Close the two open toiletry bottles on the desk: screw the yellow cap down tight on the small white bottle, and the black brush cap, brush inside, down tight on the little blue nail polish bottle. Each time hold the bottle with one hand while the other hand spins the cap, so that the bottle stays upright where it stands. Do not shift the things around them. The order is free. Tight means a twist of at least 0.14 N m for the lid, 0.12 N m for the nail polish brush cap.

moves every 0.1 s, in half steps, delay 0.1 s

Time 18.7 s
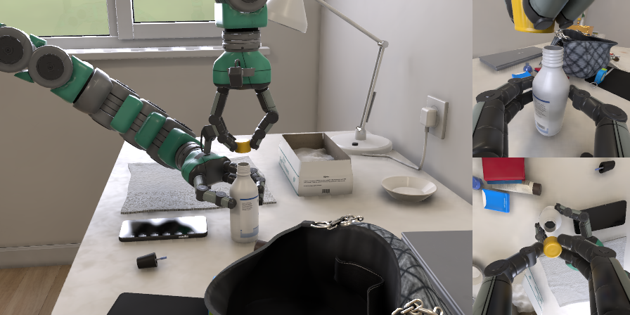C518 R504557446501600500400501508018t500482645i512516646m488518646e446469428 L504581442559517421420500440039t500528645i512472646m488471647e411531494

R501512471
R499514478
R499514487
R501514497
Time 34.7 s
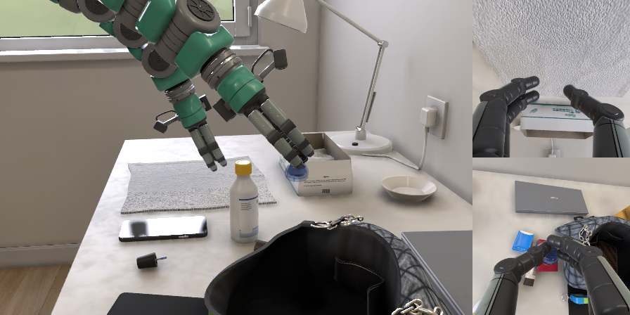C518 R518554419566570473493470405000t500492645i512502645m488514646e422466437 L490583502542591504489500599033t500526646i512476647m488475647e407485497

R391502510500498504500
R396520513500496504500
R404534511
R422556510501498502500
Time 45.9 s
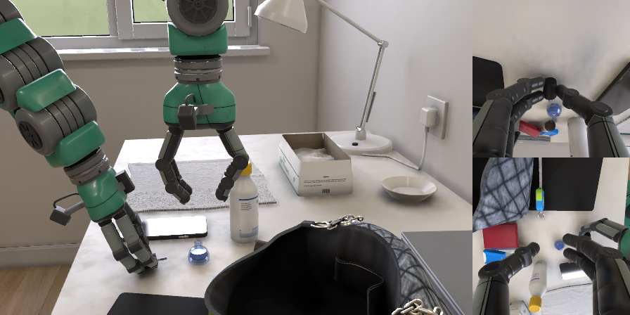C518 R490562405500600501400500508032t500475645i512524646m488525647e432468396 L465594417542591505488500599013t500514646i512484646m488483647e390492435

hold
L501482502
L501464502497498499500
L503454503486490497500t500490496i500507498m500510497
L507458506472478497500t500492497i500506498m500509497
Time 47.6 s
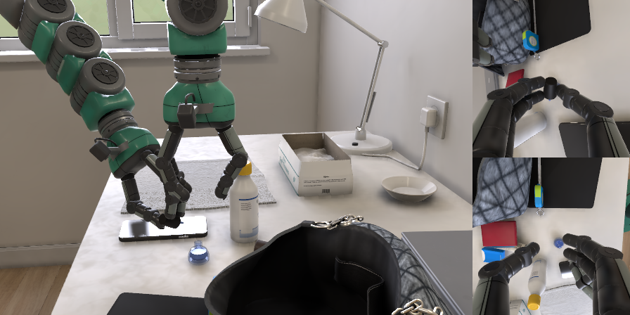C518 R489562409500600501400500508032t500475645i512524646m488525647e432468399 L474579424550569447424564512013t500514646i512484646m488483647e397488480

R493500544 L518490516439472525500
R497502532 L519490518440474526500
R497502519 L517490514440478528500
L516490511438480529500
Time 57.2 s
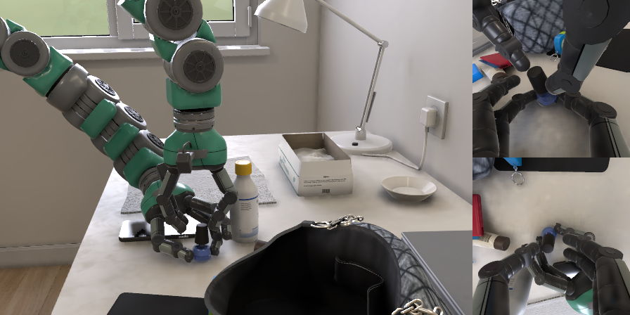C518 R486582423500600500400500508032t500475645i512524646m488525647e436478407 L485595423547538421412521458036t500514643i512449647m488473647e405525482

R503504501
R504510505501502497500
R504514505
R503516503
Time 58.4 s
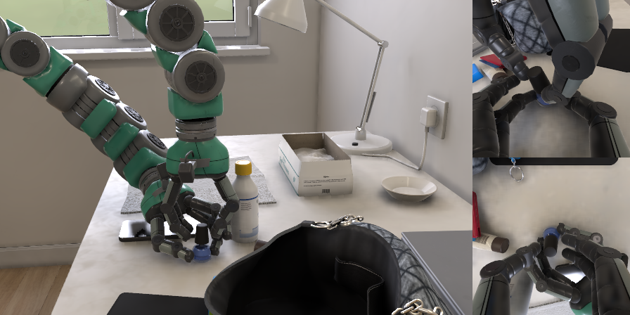C518 R487586424501600500400501509026t500478645i512521646m488521647e437480408 L485595423547538421412521458036t500514643i512449647m488473647e405525482

Rt500504500i500496500m500495500
Rt500504500i500496500m500495500
Rt500504500i500496500m500495500
Rt500499500i500496500m500495500
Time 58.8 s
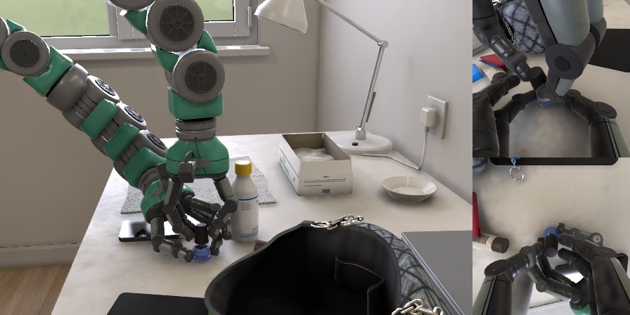C518 R487586424501600500400501509016t500482645i512516646m488515647e437480408 L485595423547538421412521458036t500514643i512449647m488473647e405525482

Ri500496500m500495500
Ri500496500m500495500
Ri500496500m500495500
Rt500501500i500501500m500499500
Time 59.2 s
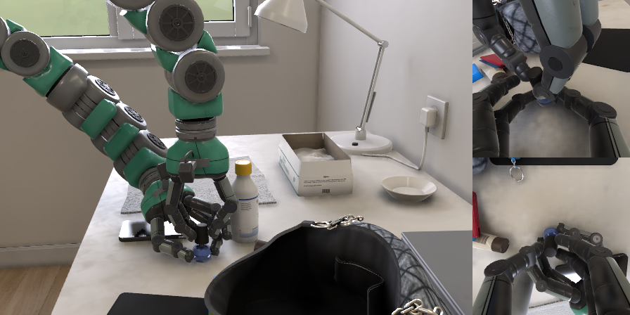C518 R487586424501600500400501509014t500480646i512512646m488510647e437480408 L485595423547538421412521458036t500514643i512449647m488473647e405525482

Rt500508498i500497499m500496498
Rt500514495i500492497m500492496
Rt500516493i500489495m500488494
Ri500489495
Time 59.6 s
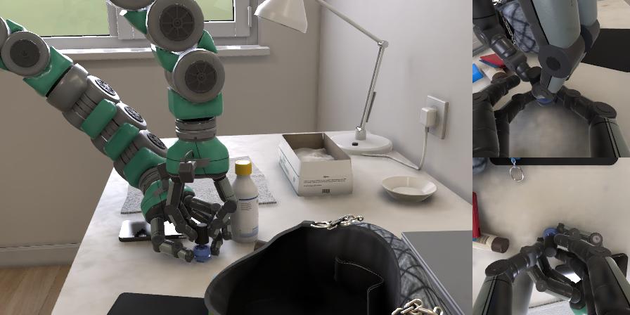C518 R487586424501600500400501509010t500483645i512512646m488510647e437480408 L485595423547538421412521458036t500514643i512449647m488473647e405525482

Rt500515494i500489496m500487495
R500502500i500489496
hold
hold
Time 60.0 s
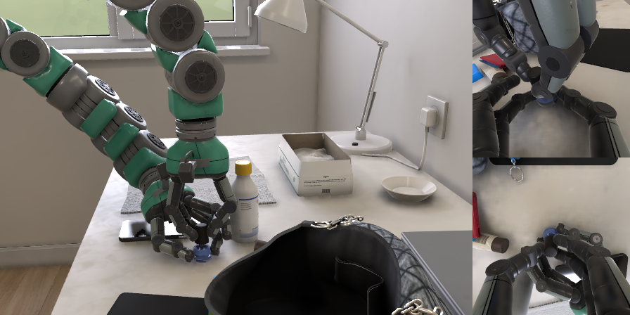C518 R487586424501600500400501509009t500483645i512511646m488509647e437480408 L485595423548538421412521458036t500514643i512449647m488473647e405525482

hold
hold
hold
hold
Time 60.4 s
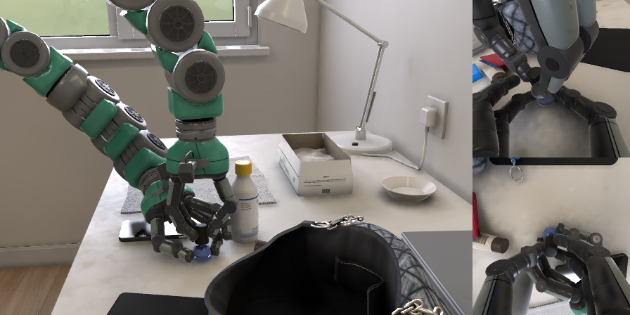C518 R487586424501600500400501509009t500483645i512511646m488509647e437480408 L485595423548538421412521458036t500514643i512449647m488473647e405525482

hold
hold
hold
hold
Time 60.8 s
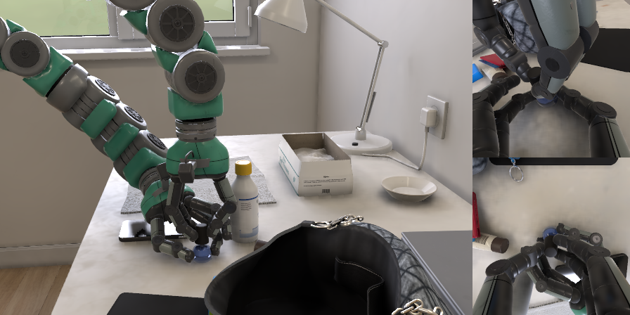C518 R487586424501600500400501509009t500483645i512511646m488509647e437480408 L485595423548538421412521458036t500514643i512449647m488473647e405525482

hold
hold
R500502500500518500500e495508502
R500502500500540500500e497508503
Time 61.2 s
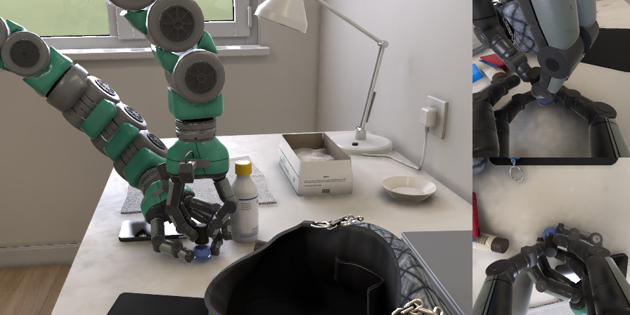C518 R487586424501600500400501510009t500483645i512511646m488509647e437481408 L485595423548538421412521458036t500514643i512449647m488473647e405525482

R502500504500564500500e503498503
R501502502500580500500
R501502502500586500500
R502502504500590500500 L500500500
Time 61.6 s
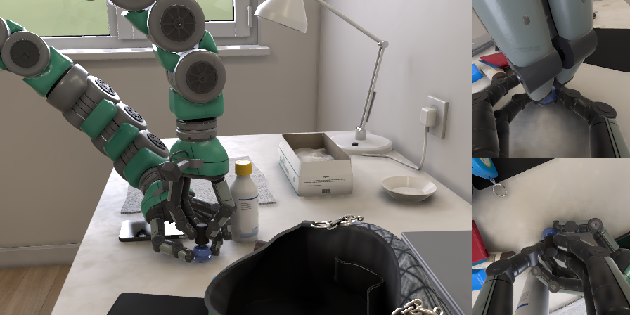C518 R487586424500600500416500555009t500484645i512511646m488509647e437481409 L485595423547538421412521458036t500514643i512449647m488473647e405525482

R502502504502590499500
R502502504502592499500
R502502504500592500500e503500503
R503502501500592500500i500490496m500487493
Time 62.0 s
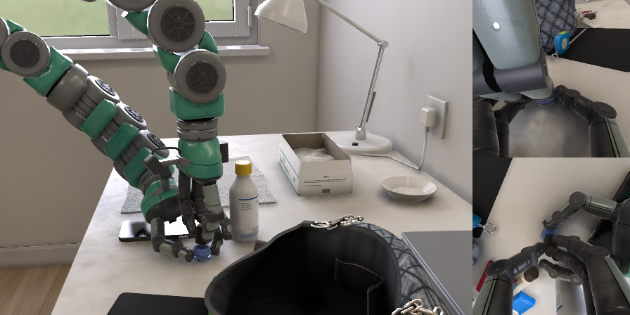C518 R488586425501600500466500594009t500484645i512510646m488509647e437481409 L485595423547538421412521458036t500513643i512449647m488472647e405525482

R502502499500590500500
R503502501502590499500
R503502501502590499500e503502501
R503502501502592499500e504500500
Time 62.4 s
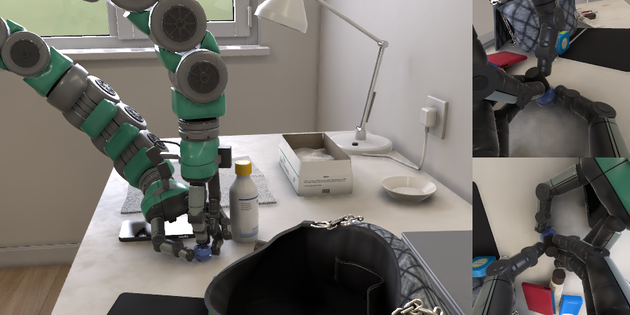C518 R488586424501600500530500596009t500484645i512510646m488509646e437481409 L485595423548538421412521458035t500513643i512449647m488471648e405525482

R502502499503592501500
R503502501502592499500
R503502501500592500500e503500501
R502502499500592500500
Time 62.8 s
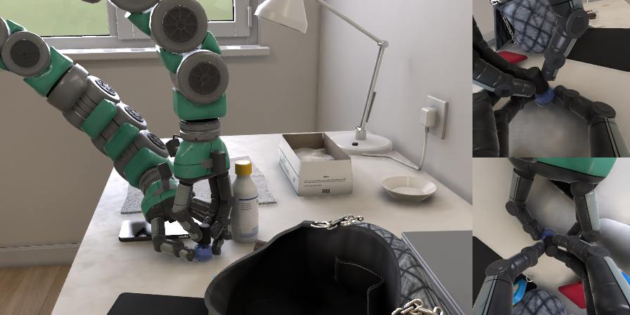C518 R488586424500600500582500558009t500484645i512510646m488509646e437482410 L485595423548538421412521458035t500512642i512449647m488471648e405525482

R503502497502590499500
R502502499502590499500 L499498498
R501502497500592500500e503498497
R503502497500592500500
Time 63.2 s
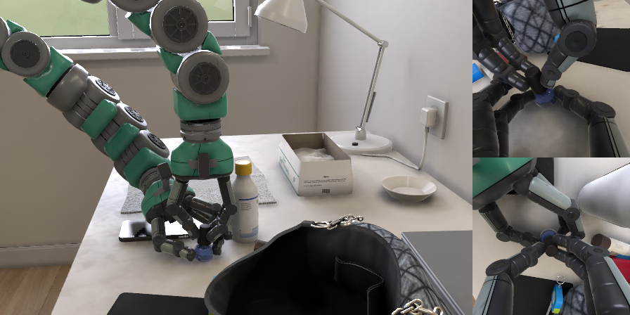C518 R488586424500600500600500497009t500484645i512510646m488509646e437482410 L485595423547538421412521458035t500512642i512449647m488471648e405525482

R500504496500592500500
R499502498501592497500
R499502498501592497500e501498493
R501502497502592499500e502498495
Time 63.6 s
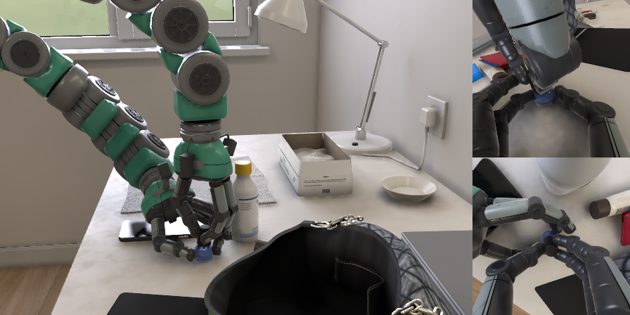C518 R488586423500600500577500437009t500484645i512510646m488509646e437482409 L485595423547538421412521458035t500512642i512449647m488471648e405525482

R499504498500592500500e501502497
R497502499500590500500
R497502499500590500500e502496495
R497502499502592499500
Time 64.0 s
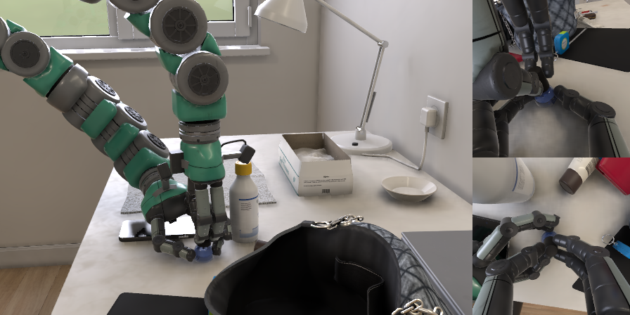C518 R488586423500600500523500403009t500484645i512510646m488509646e437481408 L485595423547538421412521458035t500512642i512449647m488471648e405525482

R497504499500592500500
R498502501500592500500
R498502501500590500500
R496502502502590499500e498498496
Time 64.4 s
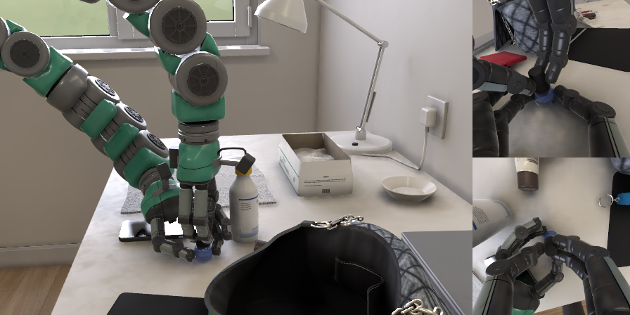C518 R488586423500600500452500412009t500483645i512510646m488509646e437482408 L485595423547538421412522458035t500512643i512449647m488471648e405525482

R497504503500586500500e500496496
R496502502500578500500e501498497
R498502501500560500500
R499502503500542500500
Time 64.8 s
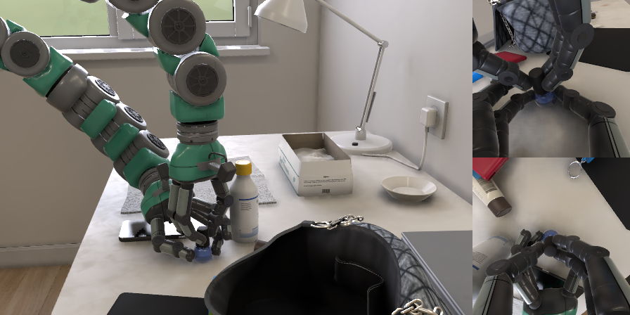C518 R487587423500600500416500446009t500483645i512510646m488509646e437481408 L485595423548538421412522458035t500512643i512449647m488471648e405525482

R499502503500522500500m500488496
hold
R500502500
hold
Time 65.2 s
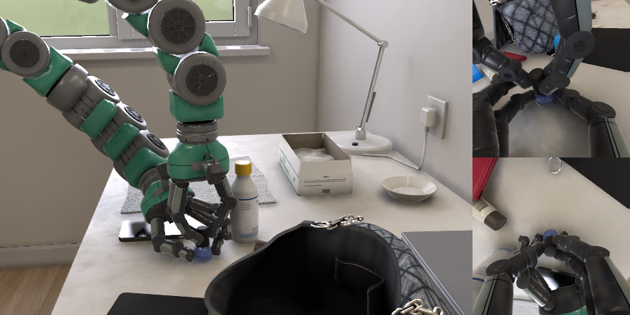C518 R487587423500600500409500458009t500483645i512510646m488509646e437481408 L485595423548538421412522458035t500512643i512449647m488471648e405525482

hold
hold
hold
hold
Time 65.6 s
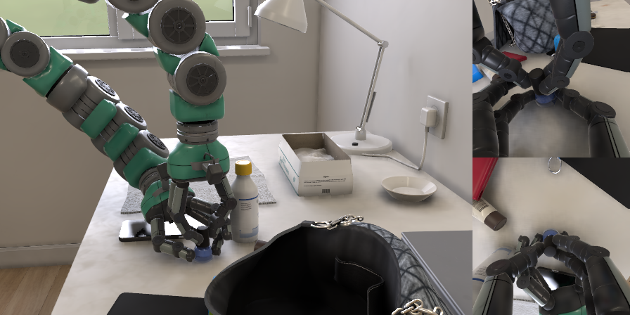C518 R487587423500600500409500458009t500483645i512510646m488509646e437481408 L485595423548538421412522458035t500512643i512449647m488471648e405525482

hold
hold
hold
hold
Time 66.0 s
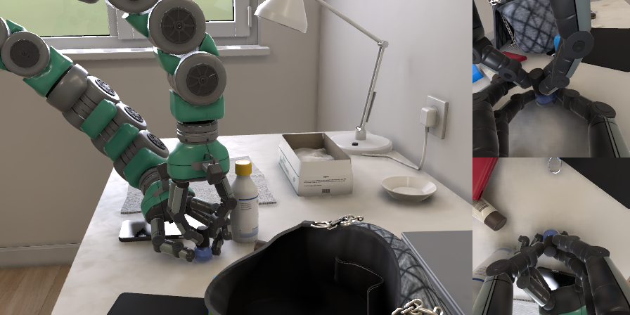C518 R487587423500600500409500458009t500483645i512510646m488509646e437481408 L485595423548538421412522458035t500512643i512449647m488471648e405525482

hold
hold
Rt500512495i500493497m500491496
Rt500504499i500497499m500497499
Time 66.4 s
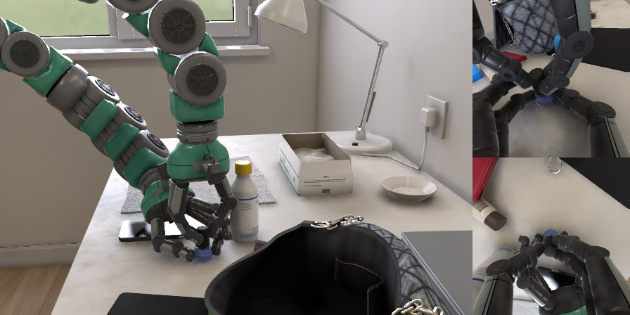C518 R487587423500600500409500458009t500483645i512510646m488509646e437481408 L485595423548538421412522458035t500512643i512449647m488471648e405525482

Rt500499500i500501500m500501500
Rt500499500i500502500m500502500
Rt500499499i500503500m500502500
Rt500499499i500504500m500503500
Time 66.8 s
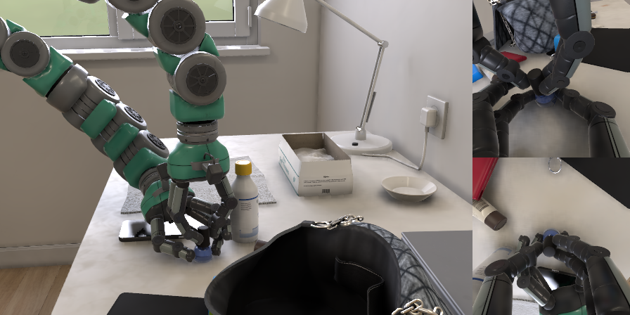C518 R487587423500600500409500458013t500480646i512510645m488510646e437481408 L485595423547538421412521458035t500512643i512449647m488471648e405525482

Rt500496500i500509501m500508501
Rt500495500i500508501m500511500
Rt500495500m500508500
Rt500499500m500504500
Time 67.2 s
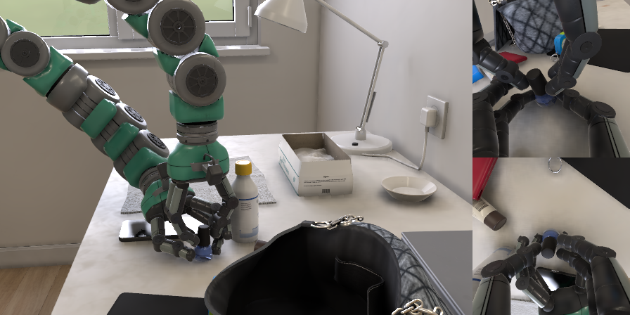C518 R487587423500600500409500458025t500476645i512518646m488518647e437482408 L485594423548538421412521458035t500512643i512449647m488471648e405525482

R500500500500496500500
R500500500500478500500t500501500
R500500500500456500500
R501498497500428500500
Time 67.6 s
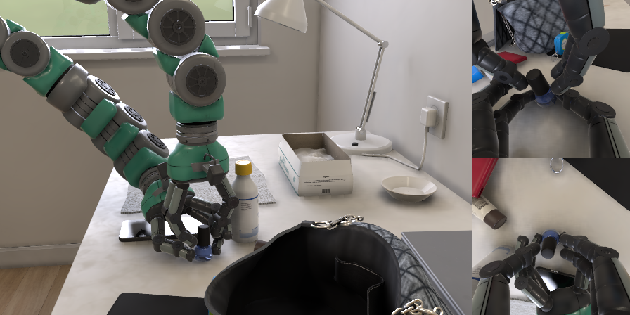C518 R487587423500600500414500449027t500476645i512520646m488520647e437481408 L485595423547538421412521458035t500512643i512448646m488471648e405525482

R503498497500408500500t500502500
R503498497500398500500
R504500498500394500500t500502500
R502500499500392500500
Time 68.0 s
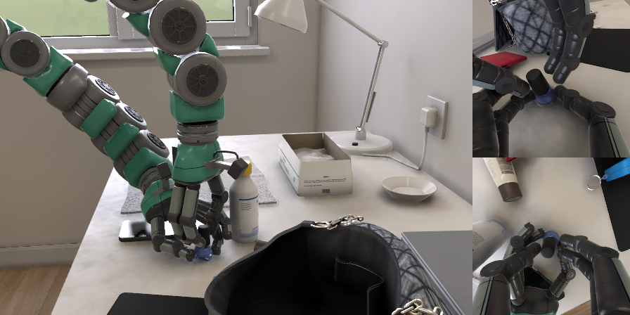C518 R488587423500600500462500407025t500478645i512520646m488520647e438480408 L485594423547538421412521458035t500512643i512449647m488471648e405525482

R502500499500392500500
R503498501500394500500
R503498501500394500500
R503500501500394500500
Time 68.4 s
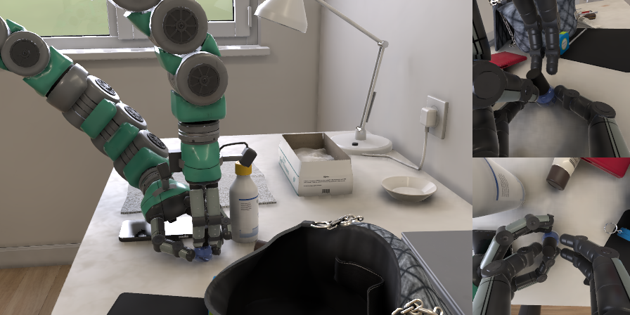C518 R488586423500600500537500407025t500478645i512520646m488520647e439479408 L485595423547538421412521458035t500512643i512449647m488471648e405525482

R501500502500394500500
R501500502500394500500
R501500502500392500500
R502500504500392500500
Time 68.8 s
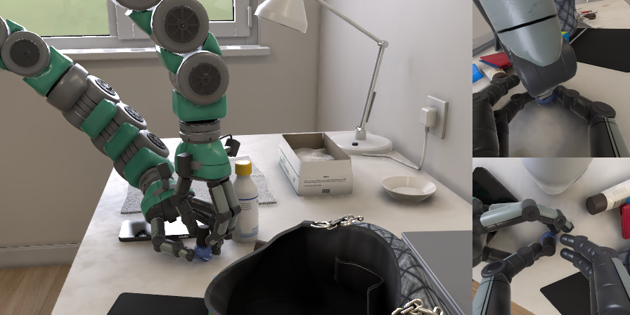C518 R489586423500600500591500458025t500478645i512520646m488520647e440479408 L485595423548538421412521458036t500512643i512448646m488471648e405525482

R500500504500394500500
R500500504500400500500i500501501
R500500504500408500500i500502501
R499500503500428500500i500503501
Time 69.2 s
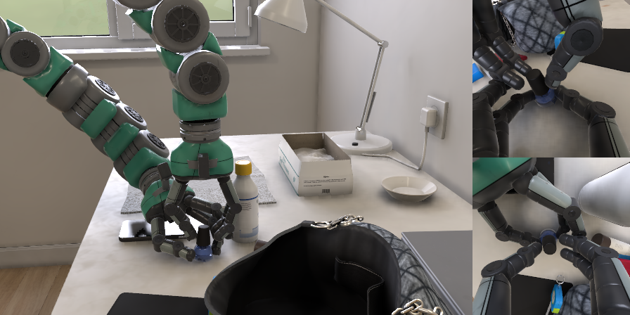C518 R489586424501600500593499537024t500478645i512519646m488520647e440478409 L485595423548538421412521457036t500512643i512447646m488471648e405525483

R499502503500452500500
R499502503498474501500i500503501
hold
Ri500504501
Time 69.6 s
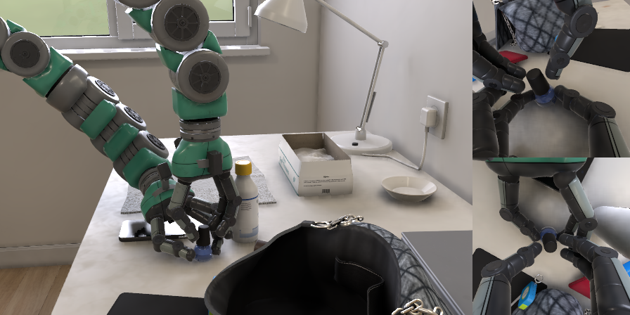C518 R489586424501600500582499557024t500478645i512519646m488520647e440478409 L485595423548538421412521457036t500512643i512447646m488471648e405525483

hold
hold
Ri500504501
hold
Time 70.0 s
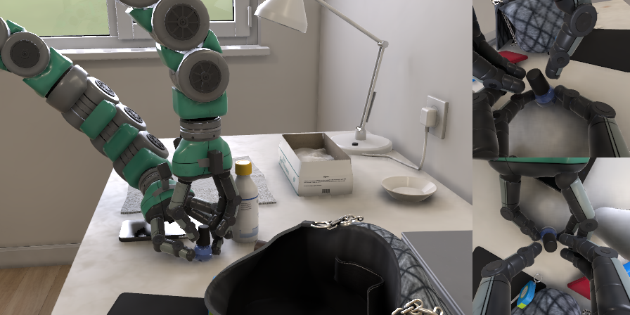C518 R489586424501600500582499557024t500478645i512519646m488520647e440478409 L485595423548537421412521457036t500512643i512447646m488471648e405525483

Ri500505501
hold
hold
hold
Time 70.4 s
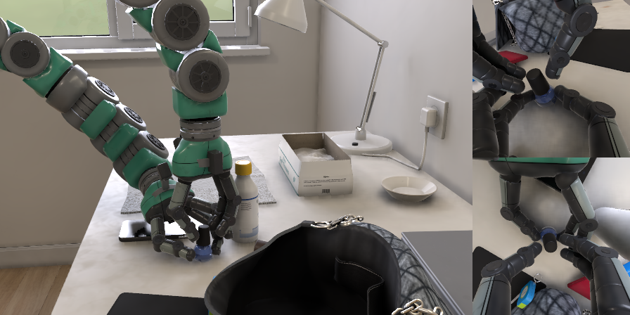C518 R489586424501600500582499557025t500478645i512520647m488520647e440478409 L485595423548537421412521457036t500512643i512447646m488471648e405525483

Ri500505501
hold
hold
hold
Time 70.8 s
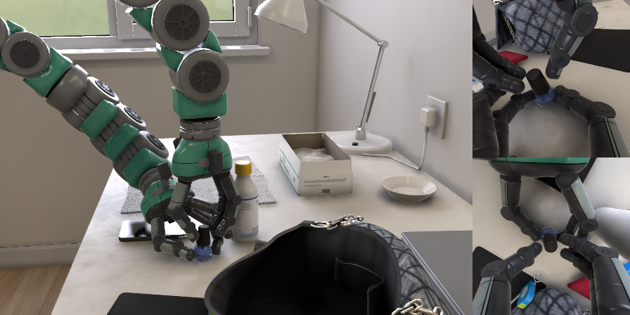C518 R489586424501600500582499557025t500478645i512520647m488520647e440478409 L485595423548537421412521457036t500512643i512447646m488471648e405525483

hold
hold
Ri500505501
hold
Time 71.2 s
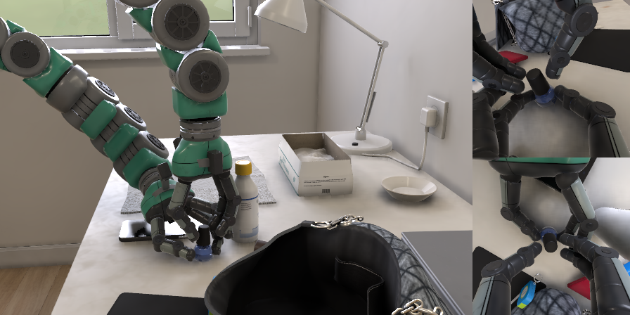C518 R489586424501600500582499557025t500478645i512520647m488520647e440478409 L485595423548537421412521457036t500512643i512447646m488471648e405525483

hold
hold
hold
hold
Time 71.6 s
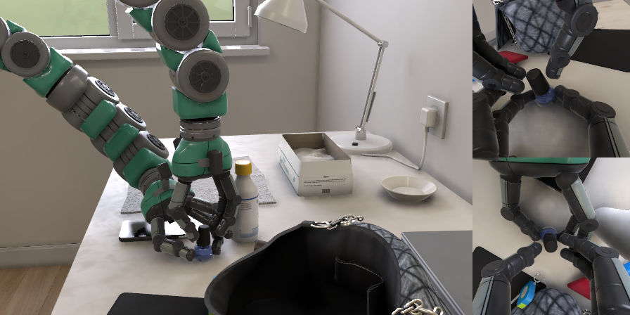C518 R489586424501600500582499557025t500478645i512520647m488520647e440478409 L485595423548537421412521457036t500512643i512447646m488471648e405525483

hold
hold
hold
hold
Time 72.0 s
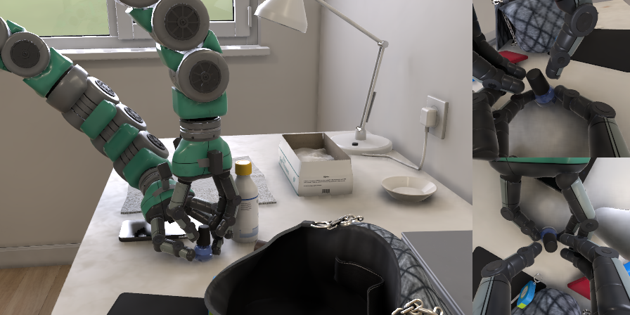C518 R489586424501600500582499557025t500478645i512520647m488520647e440478409 L485595423548537421412521457036t500512643i512447646m488471648e405525483

hold
hold
hold
hold
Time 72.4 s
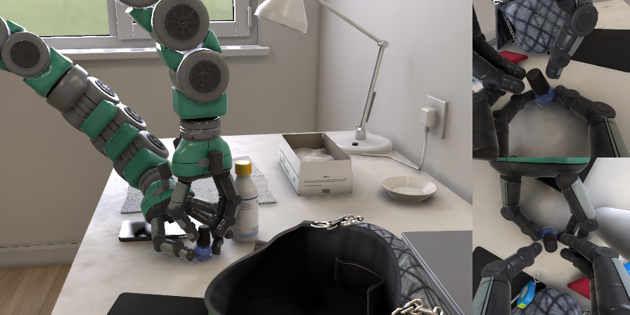C518 R489586424501600500582499557025t500478645i512520647m488520647e440478409 L485595423548537421412521457036t500512643i512447646m488471648e405525483

Ri500505501
hold
R498504505t500504500i500497500m500495500
R500506509501500502500i500496500
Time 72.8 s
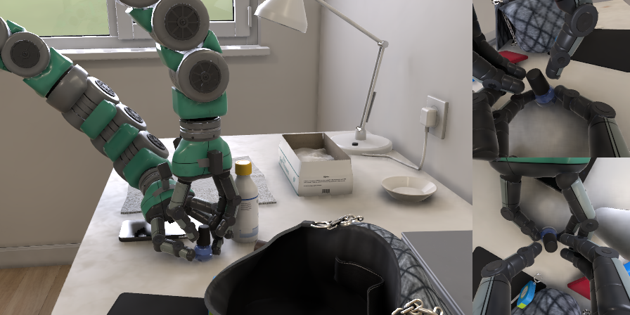C518 R489586424501600500582499557025t500479645i512520647m488520647e440478409 L485595423548537421412521457036t500512643i512447646m488471648e405525483

R499508513t500504500i500495500m500495500
Rt500499500i500496500m500495500
Ri500497501m500495500
Ri500497501m500495500
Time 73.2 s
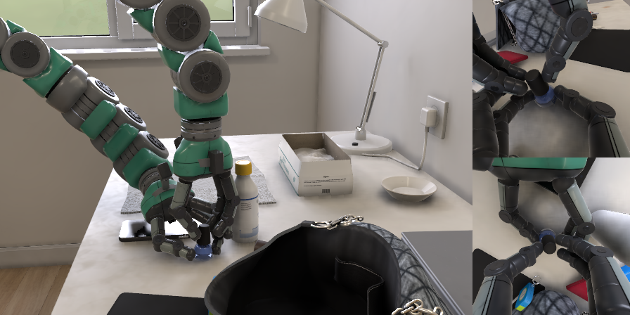C518 R489586425500600501582499557016t500480645i512512646m488514647e440478410 L485595424548537421412520456036t500512642i512448646m488471648e405525483

Ri500497501m500495500
Ri500496501m500495500
Ri500502500m500495500
Rt500503499i500499499m500498499
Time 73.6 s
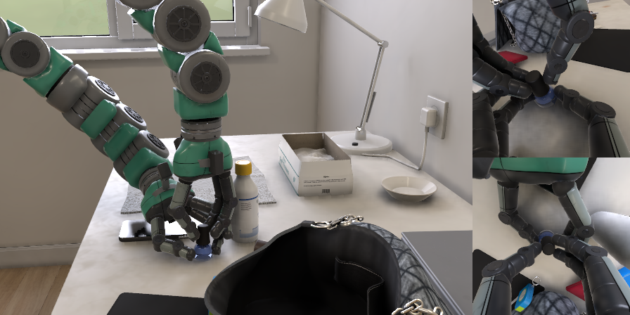C518 R489586425500600500582500558012t500478645i512508647m488508647e440478410 L485595423548538421412521457035t500512642i512448646m488471648e405525483

Rt500512496i500492496m500493496
Rt500520492i500486494m500487493
R500504500498508501500t500523490i500483492m500485492
R500502500498524501500
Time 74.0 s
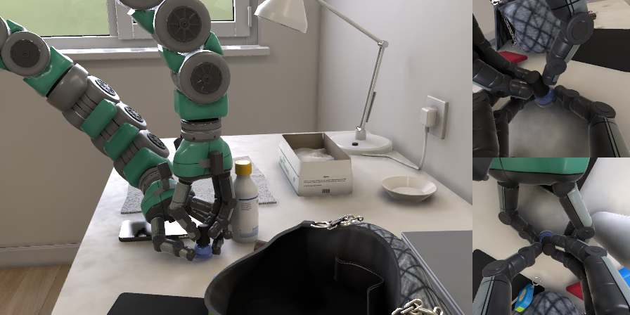C518 R489586425500600500582500557009t500481645i512507646m488506646e440479410 L485595423548538421412521457035t500512642i512448646m488471648e405525483

R500502500500546500500
R500504500500572500500e497510497
R502504499501586502500
R500504500501594502500
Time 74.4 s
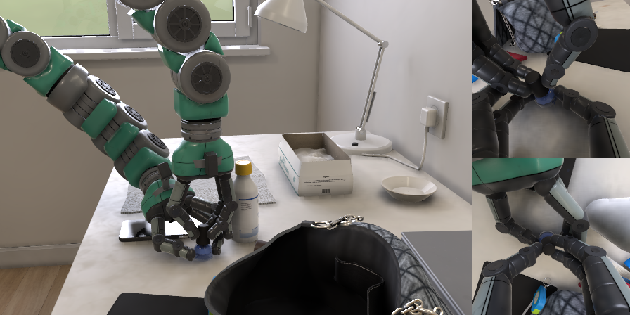C518 R489586425500600500597500524008t500481645i512507646m488506645e440479410 L485595423547538421412521458036t500512642i512448646m488471648e405525483

R499504498500596500500
R497504499500596500500
R497502499501594502500
R498502501501596502500
